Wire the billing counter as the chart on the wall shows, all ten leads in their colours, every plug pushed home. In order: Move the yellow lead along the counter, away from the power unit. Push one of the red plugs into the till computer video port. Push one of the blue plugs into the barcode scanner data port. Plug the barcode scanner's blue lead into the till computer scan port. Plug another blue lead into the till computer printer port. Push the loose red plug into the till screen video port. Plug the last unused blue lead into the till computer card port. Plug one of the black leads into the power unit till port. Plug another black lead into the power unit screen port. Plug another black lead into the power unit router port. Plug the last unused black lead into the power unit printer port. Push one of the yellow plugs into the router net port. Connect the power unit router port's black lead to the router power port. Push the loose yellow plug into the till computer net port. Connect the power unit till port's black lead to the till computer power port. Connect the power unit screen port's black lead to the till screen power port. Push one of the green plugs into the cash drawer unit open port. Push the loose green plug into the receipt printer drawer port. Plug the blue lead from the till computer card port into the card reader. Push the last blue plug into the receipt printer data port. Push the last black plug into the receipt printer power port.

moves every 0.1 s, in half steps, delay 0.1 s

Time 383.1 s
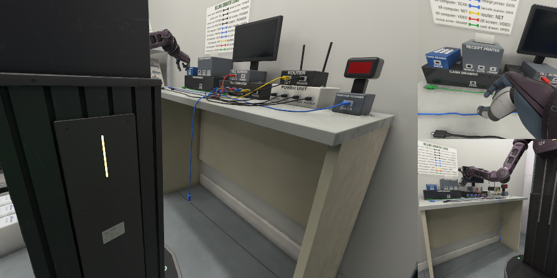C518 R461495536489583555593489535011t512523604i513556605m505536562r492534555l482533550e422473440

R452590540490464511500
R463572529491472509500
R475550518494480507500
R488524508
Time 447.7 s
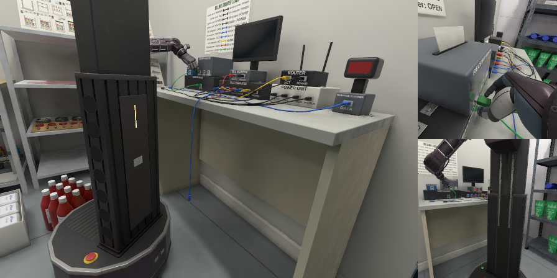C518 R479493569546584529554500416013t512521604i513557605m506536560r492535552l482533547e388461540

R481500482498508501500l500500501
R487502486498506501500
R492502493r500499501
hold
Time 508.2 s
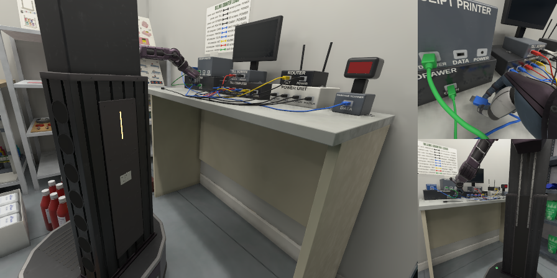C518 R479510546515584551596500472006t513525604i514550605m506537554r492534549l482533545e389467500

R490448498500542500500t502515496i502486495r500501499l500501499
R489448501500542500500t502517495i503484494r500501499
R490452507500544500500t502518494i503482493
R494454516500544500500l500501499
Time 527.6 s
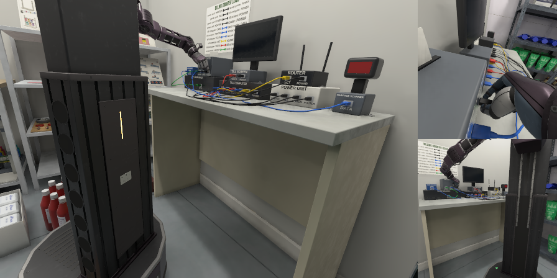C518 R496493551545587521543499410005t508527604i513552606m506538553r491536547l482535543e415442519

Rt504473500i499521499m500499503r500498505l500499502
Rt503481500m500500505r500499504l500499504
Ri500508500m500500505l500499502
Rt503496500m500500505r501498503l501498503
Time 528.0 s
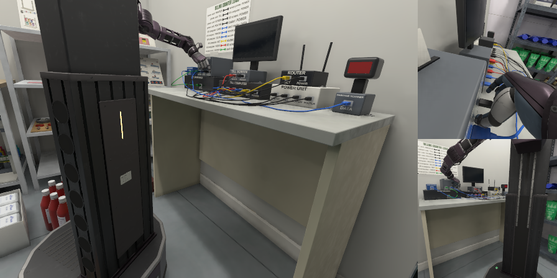C518 R496493551545587521543500410034t510507604i512571605m506537557r491535551l482534546e415442519

R497500499t504496500m500500504r501498503l501499503
R494500496502496499500t505496501m500500503l501500503
R490498493501488497500l500500501
R483494488503478496500t505496501r500501501l500500501
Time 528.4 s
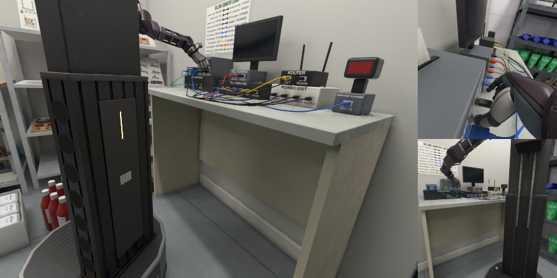C518 R496493550545586523545500411036t512506604i513572606m506537562r492533554l482533549e414442519

R474486481503472496500
R461476468503476496500
R450468455501484497500t499499500
R441466439t497502500
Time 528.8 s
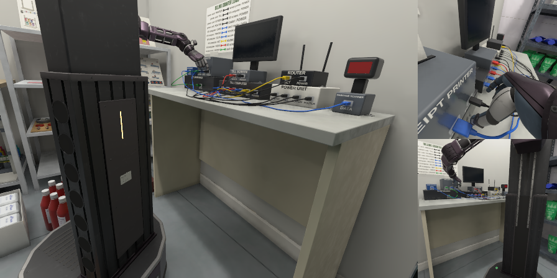C518 R489489545542585532560500420038t516503605i513572606m506537562r492534555l482533550e395445520

R436466424
R432468415t498503500
R431470413
R431472413
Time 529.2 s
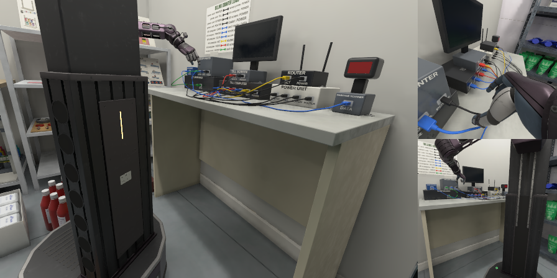C518 R478483532542585532561500420036t513506605i513572606m506537562r492534555l482533550e381444519

R435474418
R449480433
R465486453
R483494473
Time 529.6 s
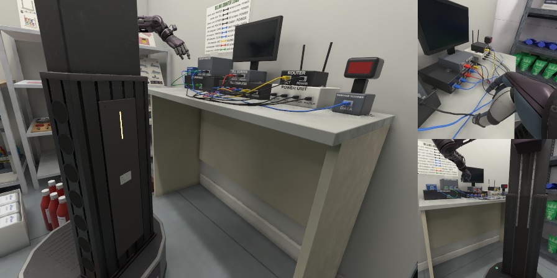C518 R467479518542585532561500420035t513506605i513572606m506537562r492534555l482533550e367443514

hold
R498500496
hold
hold
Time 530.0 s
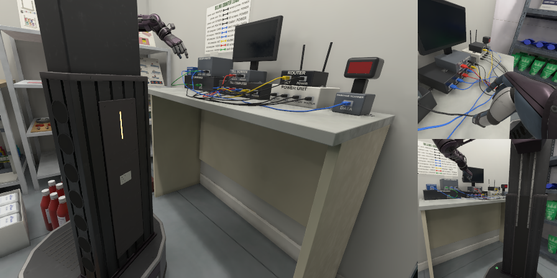C518 R465478516542585532560500420035t513506605i513572606m506537562r492534555l482533550e364442513

hold
hold
hold
hold
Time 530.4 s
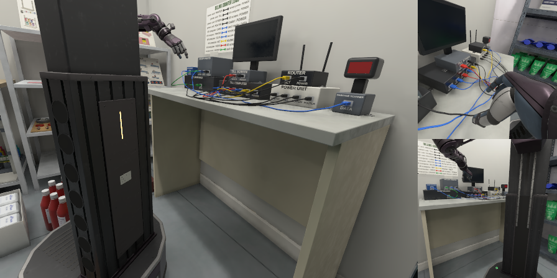C518 R465478516542585531560500420035t513506605i513572606m506537562r492534555l482533550e364442513

hold
hold
hold
hold
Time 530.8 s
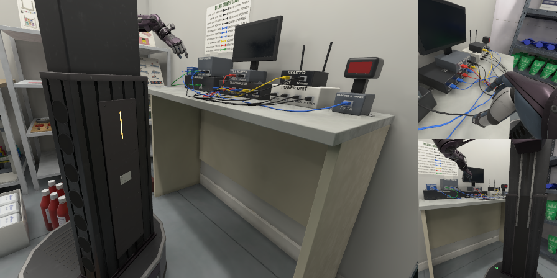C518 R465478516542585531560500420035t513506605i513572606m506537562r492534555l482533550e364442513

done
